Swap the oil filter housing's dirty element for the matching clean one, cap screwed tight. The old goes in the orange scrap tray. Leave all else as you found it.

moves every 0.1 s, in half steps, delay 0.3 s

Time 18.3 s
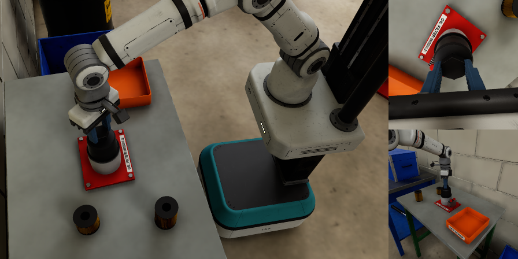C555 R459689373499600499453499412035e538606417

R498498500502384498500
R498498500502384498500
R498498500502384498500
R498498500502384498500
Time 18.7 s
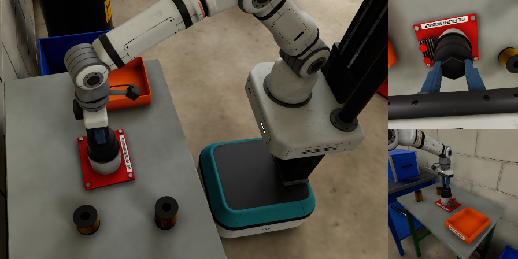C555 R459689373499600499532499405035e538606417

R498498500502384498500
R498498500502384498500
R500498500502384498500
R500498498502384500500
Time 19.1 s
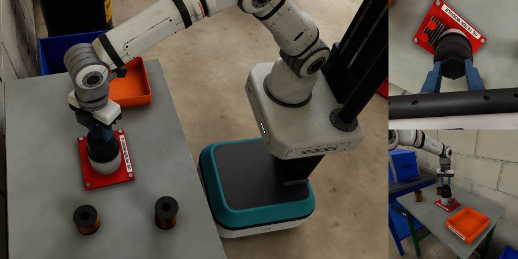C555 R459689373500600499591500458035e537606417

R500498498502384500500
R500498498502384500500
R500498500502384500500
R500498500502384500500
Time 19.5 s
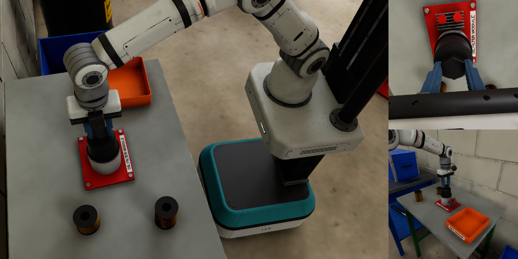C555 R459689373500600499593501537035e537606417

R500498500502386500500
R500498500502402500500
R500498500502424500514
R500498500502456500500
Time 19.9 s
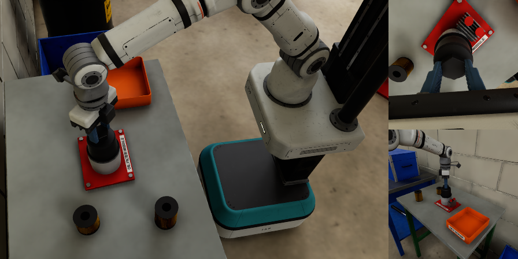C555 R459689373500600499536501593035e537606417

hold
hold
R502500500500504500500
R502500500500526500500
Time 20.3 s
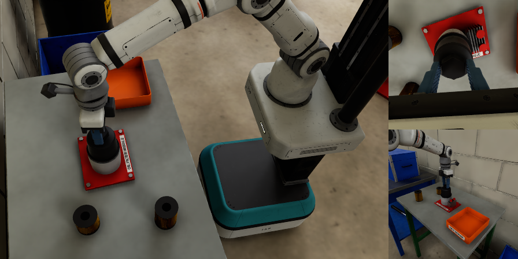C555 R458688373500600499492501600047e537606417

R500500500500554500500
R500500500500582500500
R500500500500600500500
R500500500500610502500
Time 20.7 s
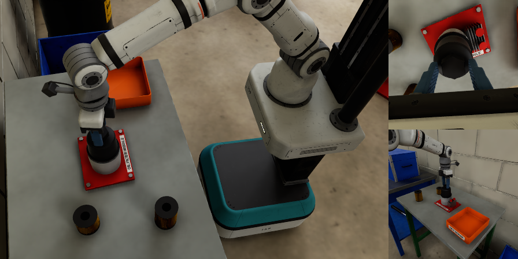C555 R459689373500600500503500600049e537606417

R500500500502614502500
R500500500502614500500
R500498500500612500500
R500498502500612500500
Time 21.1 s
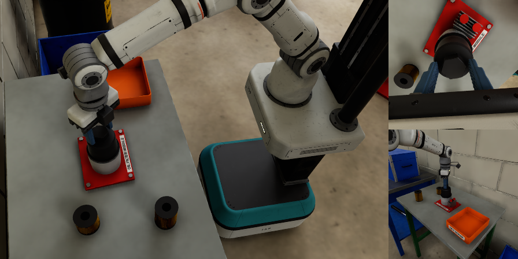C555 R458689373500600499567501574049e537606417

R502498502500614502500
R502500500500614500500
R500500500500612500500
R500500500500612500500
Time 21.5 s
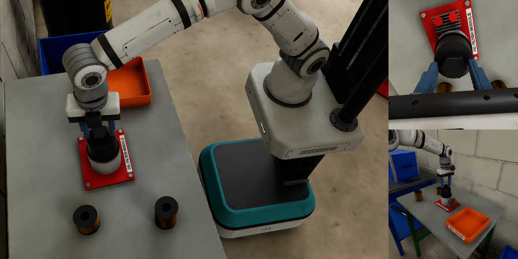C555 R458689373500600500600500494049e537606417

R500500500500612502500
R502498500500614502500
R500498500500614500500
R500500500500612500500
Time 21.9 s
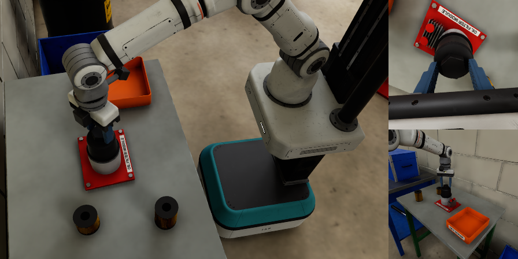C555 R458689373500600500573500432049e537606417

R500502500500612500500
R500500500500612500500
R500498500500614500500
R500500500500614502500
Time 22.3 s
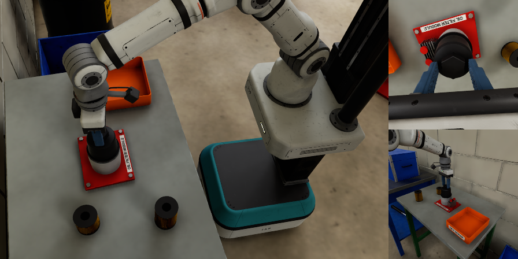C555 R459689373500600500493500400049e537606417

R502500500500614502500
R502498500500612500500
R500498500500612500500
R498500500500612500500
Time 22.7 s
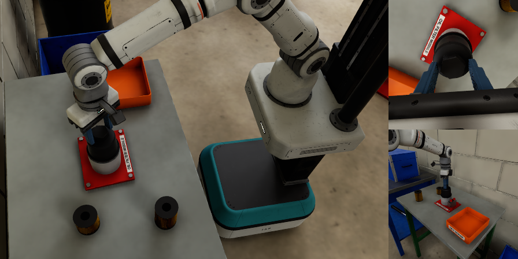C555 R459689373500600500430500429049e537606417

R500500500500610502500
R500500500500596502500
R502498500500574500500
R500498500500542500500
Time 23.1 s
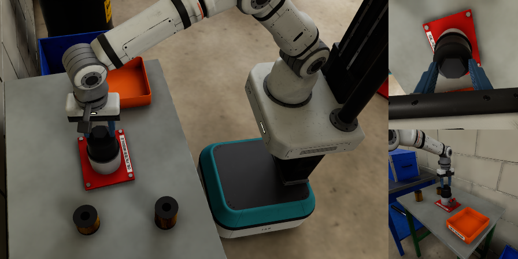C555 R458689373500600500400500499049e537606417

R500500500
hold
R500500500500500500460
R500498500500500500460
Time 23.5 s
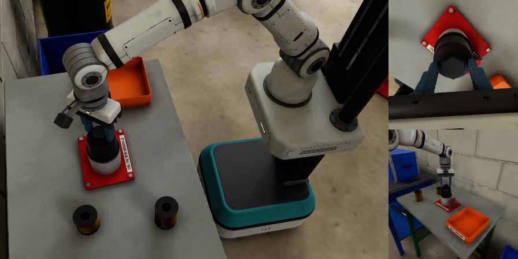C555 R458689373500600499409500542049e537606417

R500500500500500500460
R502500500500500500460
R500500500500500500490
R500500500500500500490
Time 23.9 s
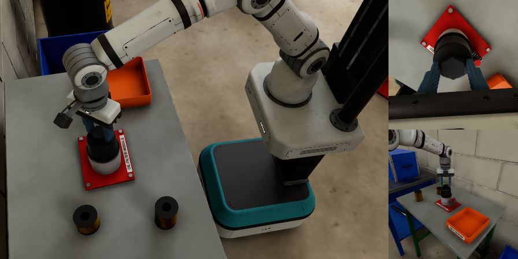C555 R458689373500600500409500543038e537606417

R500500500500500500490
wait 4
R500500500500472500500
R500498500500442500500
R500498500500412500500
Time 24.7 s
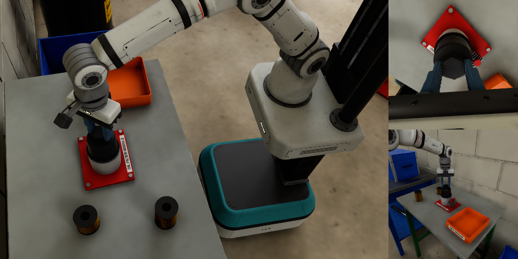C555 R459689373500600500410500543035e537606417

R500498500500396500500
R500498502500386498500
R500496502500382498500
R500496502500382498500
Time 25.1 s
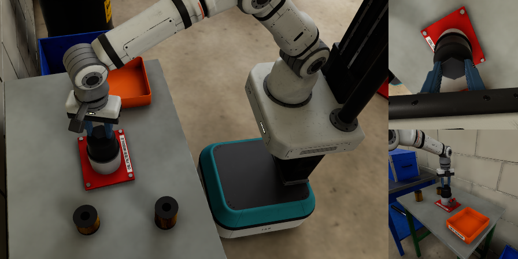C555 R459689373500600500401500489035e537606417

R500496500500382498500
R498496500500382498500
R498494500500382498500
R498494500502382498500
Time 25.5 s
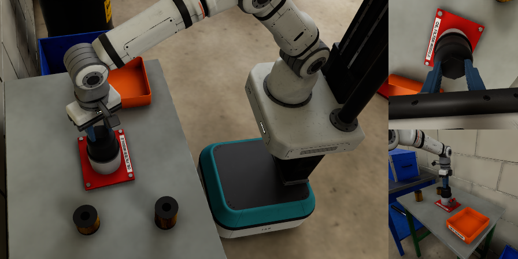C555 R459688373499600499432499426035e538606417

R498494500502382498500
R498494500502382498500
R498492500502384498500
R498492500502384498500
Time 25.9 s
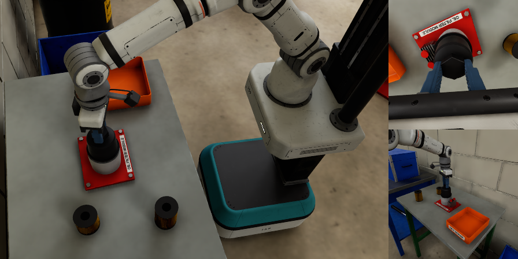C555 R459688373499600499509499400035e538606417

R498492500502382498500
R498492500502382498500
R498490500502382500500
R500490500502382500500
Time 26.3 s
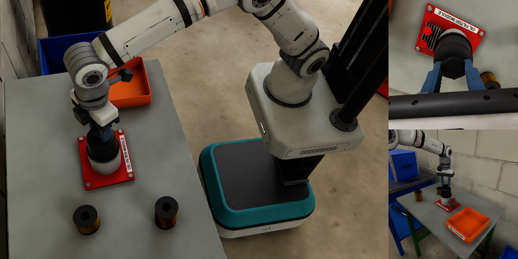C555 R459688373500600499579500439035e538606417

R500490498502382500500
R500490498502382500500
R500488498500386500500
R500488500500402500500
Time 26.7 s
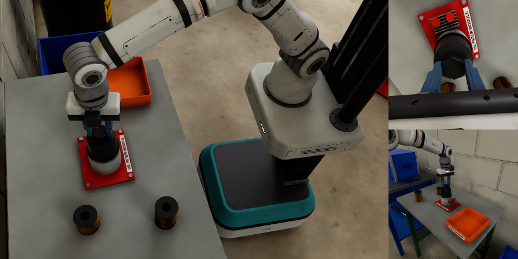C555 R459688373500600499596500527035e538606417

R500488500502422500500
R500488500502456500500
R500500498500482498500
R500502500
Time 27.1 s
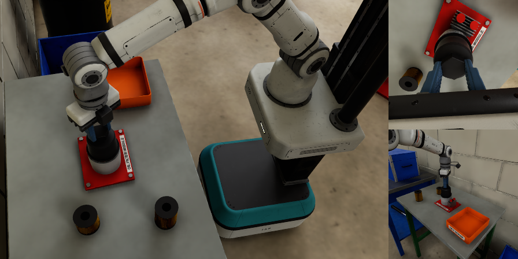C555 R458687373499600500557501582035e538605417

R502500502500500500500
hold
hold
R500482500
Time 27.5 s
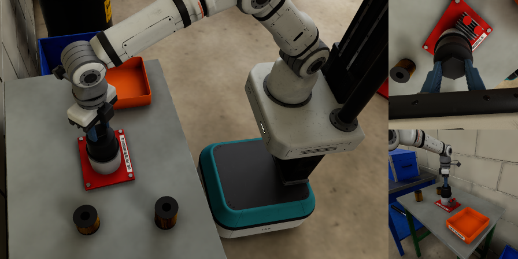C555 R458687373500600500550500587035e537606417

R500462500
R500432500
R506418501
R525424507
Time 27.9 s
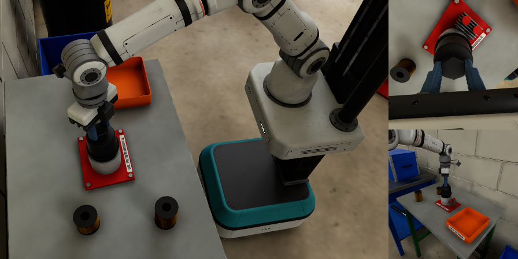C555 R458685373500600500550500587035e538606417

R551444514
R580472524
R599496528
R605524531
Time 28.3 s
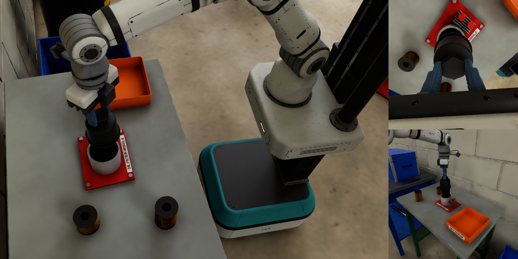C555 R462671374500600500550500587035e541602419

R595546528
R574572521
R553592514
R529606508
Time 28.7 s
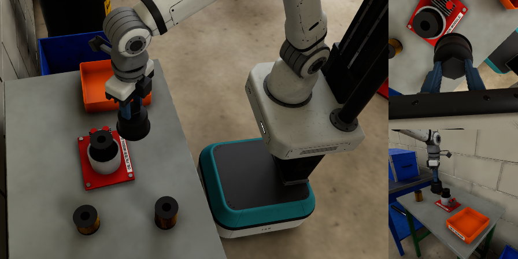C555 R481672380499600500550501587035e557591426

R512608503
R502596500
R500576500
R502550502
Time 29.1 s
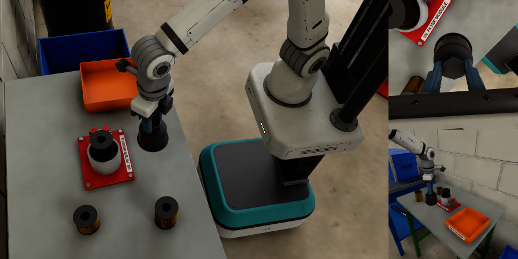C555 R490691382500600500550500587035e561589427

R500530500
R500514500
hold
hold
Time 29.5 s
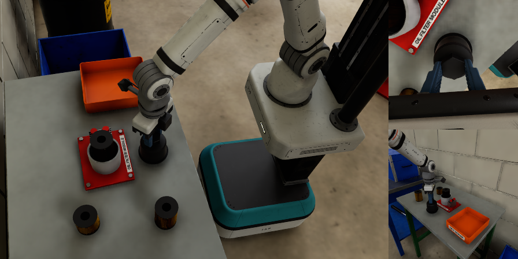C555 R490706382500600500550500586035e554593423

R500504500500500500518
hold
hold
hold
hold
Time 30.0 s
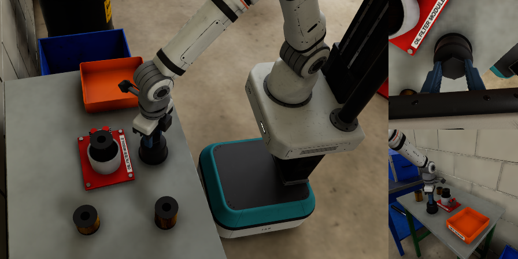C555 R490706382500600500550501586038e554593423

hold
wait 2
R500482500500500500525
R498462500
R490436497
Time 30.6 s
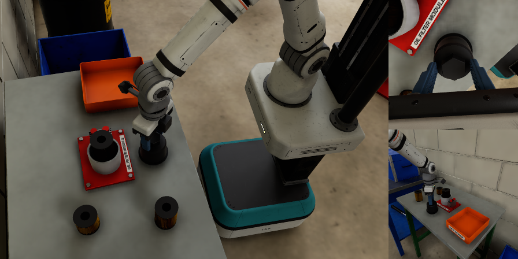C555 R490706382500600500550500586053e554593423

R477422493
R447426486
R422444479
R405468472
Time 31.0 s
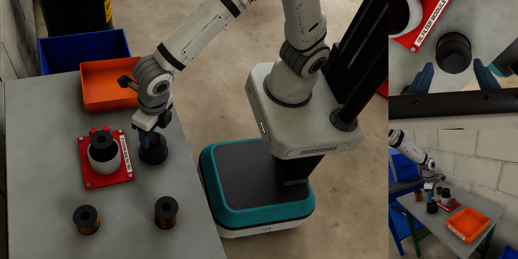C555 R490700382500600500550500586069e556591424

R401482472
R408492475
R420500478
R446514483
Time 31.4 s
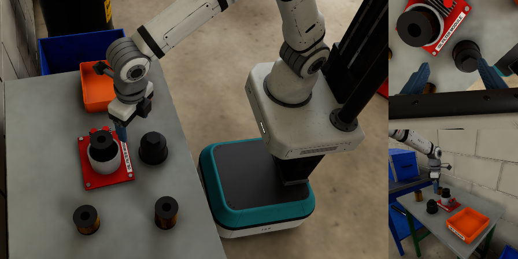C555 R473687377500600500550500587078e547598421

R473524491
R492520497
hold
hold
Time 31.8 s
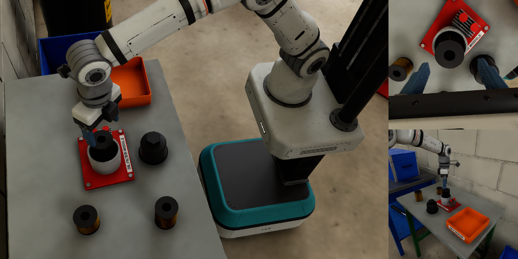C555 R460687374500600500550500587078e538605417

hold
R500510500
R500524500500500500491
R502536500
R502540500
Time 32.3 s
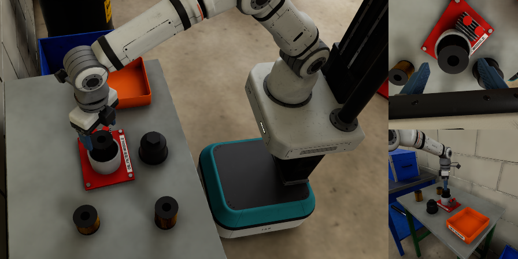C555 R459690373500600500550500587078e537606417

R500534500
R500524500
R500512500
hold
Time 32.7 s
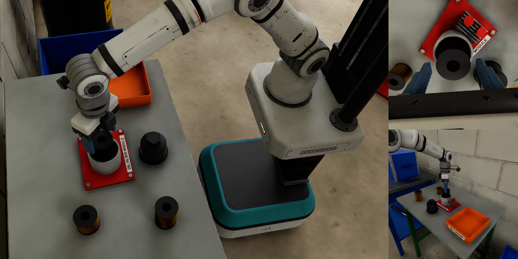C555 R459696373500600500550500587069e536608416

hold
R500498500500500500460
R500498500500500500460
R500498500500500500460
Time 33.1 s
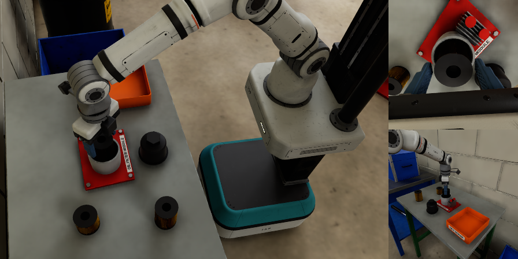C555 R459700373500600500550500587069e535609416

R502500502500500500460
R502500502500500500460
R500500500500500500490
R500500500500500500490
R500500500500500500490
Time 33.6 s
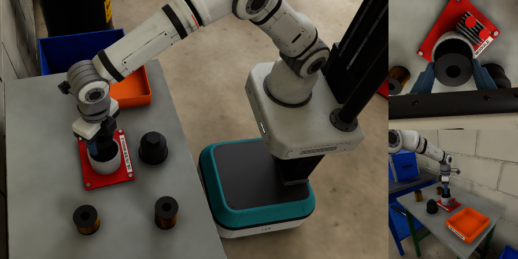C555 R459699373500600500550500587056e535608416

hold
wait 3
R500484500
R500464500
R500440500
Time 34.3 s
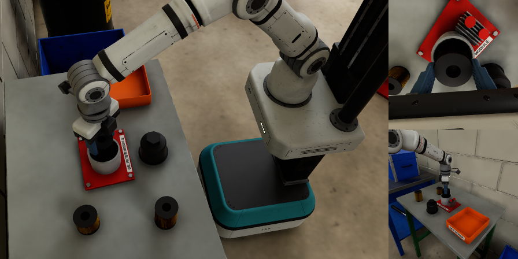C555 R459699373500600500550500587056e535608416

R500428500
R500422500
R499424506
R499440524
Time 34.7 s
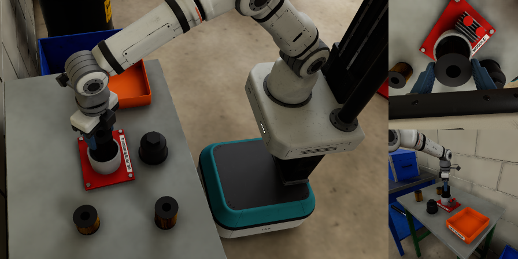C555 R459691373500600500550500587056e536607416

R496462548
R493492576
R491512596
R489522605
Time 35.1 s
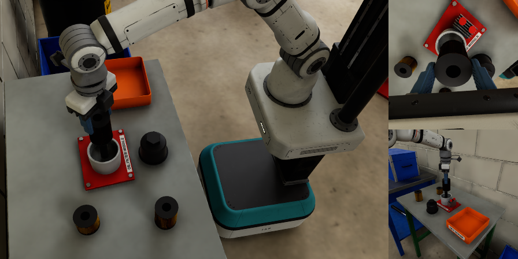C555 R458678376500600500550500587056e539604419

R491524608
R491524608
R489524607
R489522607
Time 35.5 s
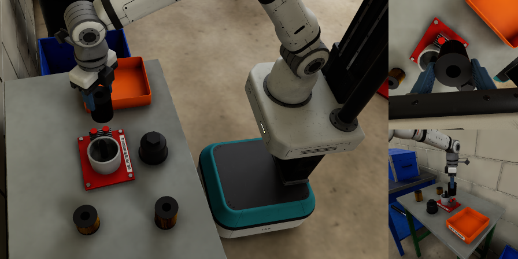C555 R456680395500600500550500587056e541600427

R491524606
R492532604
R491544596
R493566576
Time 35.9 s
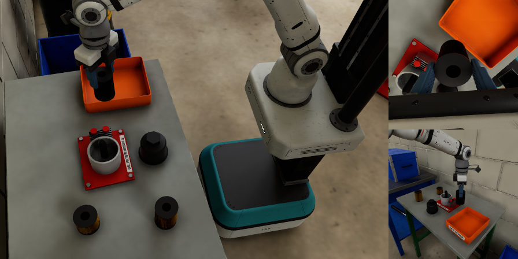C555 R454686420500600500550500587056e540598438

R496582552
R499582528
R499568510
R500546502500500500500
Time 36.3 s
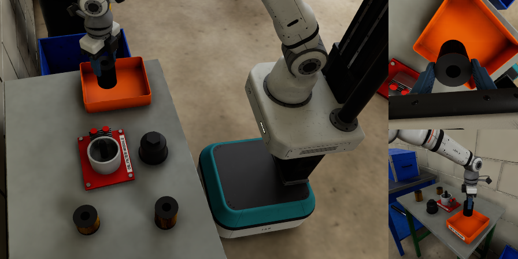C555 R452699436500600500550500587056e536600444

R500530500
hold
hold
R500504500500500500518
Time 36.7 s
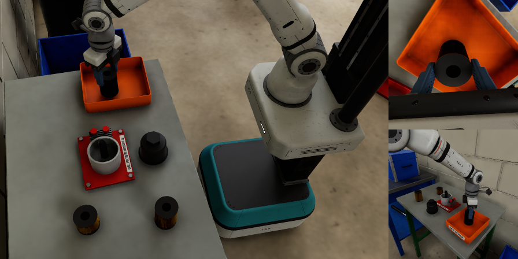C555 R452709437500600500550500587056e532604444

hold
hold
hold
hold
hold
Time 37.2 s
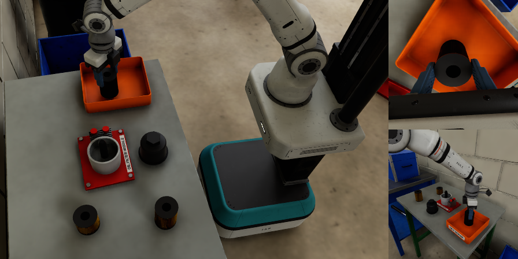C555 R452710437500600500550500587058e532604444

hold
hold
R502482500500500500510
R502462498
R505442491
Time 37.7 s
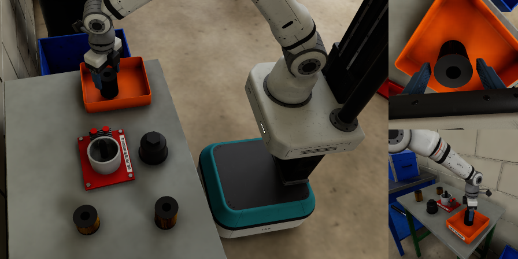C555 R452710437500600500550500587074e532604444

R511436475
R524452449
R538476422
R546494405
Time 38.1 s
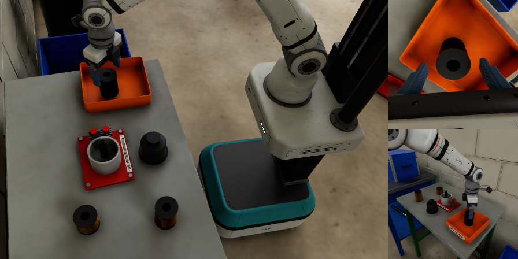C555 R452702436499600500550500587084e536600444

R546496401
R548498401
R548498399
R546498399
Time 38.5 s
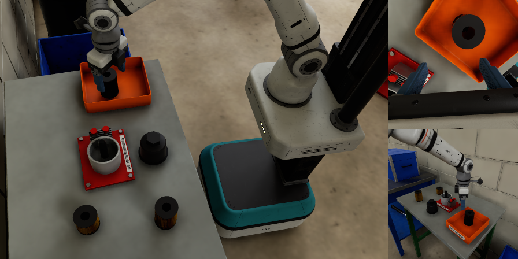C555 R459697423499600500550500587084e541597439

R546498399
R548498401
R548498399
R546498399
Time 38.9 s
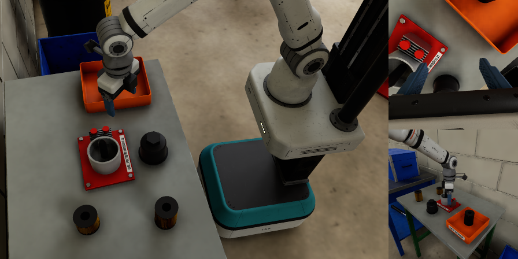C555 R469697402500600500550500587084e546595431

R546498399
R548500401
R548500401
R546498399
